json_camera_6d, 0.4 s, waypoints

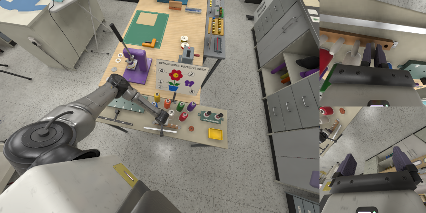R 411 201 234, 0 36 93, 77 59 -23, 94. L 15 132 850, 0 36 93, -98 -19 7, 12. Base. Head 39 69. Camera 894, 0 -36 -93
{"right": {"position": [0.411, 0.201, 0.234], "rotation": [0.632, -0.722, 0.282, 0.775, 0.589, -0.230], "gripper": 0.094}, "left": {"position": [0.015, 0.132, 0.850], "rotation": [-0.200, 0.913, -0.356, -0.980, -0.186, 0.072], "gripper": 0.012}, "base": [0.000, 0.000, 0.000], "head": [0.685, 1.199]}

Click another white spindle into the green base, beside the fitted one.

{"right": {"position": [0.411, 0.201, 0.234], "rotation": [0.632, -0.722, 0.282, 0.775, 0.589, -0.230], "gripper": 0.094}, "left": {"position": [0.013, 0.121, 0.825], "rotation": [-0.199, 0.913, -0.356, -0.980, -0.186, 0.072], "gripper": 0.000}, "base": [0.000, 0.000, 0.000], "head": [0.684, 1.199]}
